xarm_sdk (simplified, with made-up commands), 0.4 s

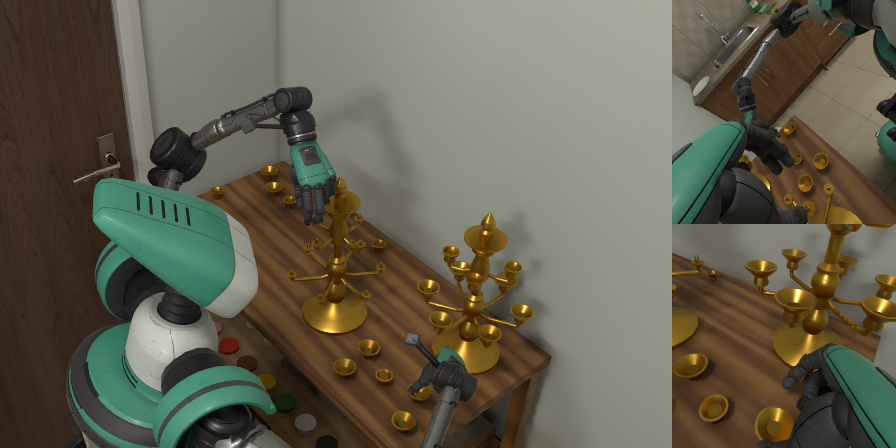R 535 -121 72, -22 45 -86, 88 48 3, 38, tips 15 11 125, 15 83 125, 6 44 74, -10 40 66, -21 39 60. L 402 164 331, 1 0 -100, 2 100 0, 40, tips 15 -19 125, 24 -74 126, 6 -75 126, -10 -41 66, -21 -39 60. Base. Camera -166 -1066 1336, 36 71 -61, 90 -44 4
right.set_servo_cartesian([535.0, -121.5, 71.5, 178.1, -30.1, 119.8])
right.set_gripper_position(333)
right.move_thumb(15.2, 10.6, 124.6)
right.move_index(15.1, 82.9, 125.4)
right.move_middle(6.1, 43.5, 74.2)
right.move_ring(-9.8, 40.4, 66.4)
right.move_little(-21.3, 39.2, 59.7)
left.set_servo_cartesian([401.7, 164.5, 331.4, -179.9, 0.3, 178.8])
left.set_gripper_position(358)
left.move_thumb(15.4, -19.0, 124.5)
left.move_index(23.6, -74.3, 126.0)
left.move_middle(6.2, -74.6, 125.6)
left.move_ring(-10.0, -40.5, 65.8)
left.move_little(-21.5, -38.7, 59.7)
base.move(0.0, 0.0, 0.0)

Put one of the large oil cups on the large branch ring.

right.set_servo_cartesian([535.7, -119.1, 29.9, 178.2, -30.2, 119.8])
right.set_gripper_position(278)
right.move_thumb(15.2, 15.6, 124.6)
right.move_index(15.2, 77.9, 125.4)
right.move_middle(6.1, 43.5, 74.3)
right.move_ring(-9.8, 40.5, 66.4)
right.move_little(-20.9, 38.5, 59.6)
left.set_servo_cartesian([402.0, 164.0, 331.7, -179.9, 0.3, 178.8])
left.set_gripper_position(360)
left.move_thumb(15.5, -19.0, 124.5)
left.move_index(23.6, -74.0, 125.9)
left.move_middle(6.1, -74.4, 125.5)
left.move_ring(-10.1, -40.6, 65.2)
left.move_little(-21.2, -38.7, 59.8)
base.move(0.0, -0.1, 0.0)
